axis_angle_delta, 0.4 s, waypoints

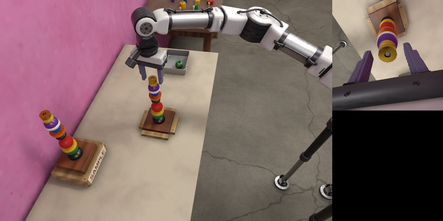R 880 -31 1022, 0 0 -100, 98 -18 0, 56. Base. Camera 665 562 1612, 18 -60 -78, -98 -20 -7

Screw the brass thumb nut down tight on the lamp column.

position: -0.1 0.0 2.5; rotation: -0.05 -0.05 -1.00 0.1
base: 0.0 0.0 0.0
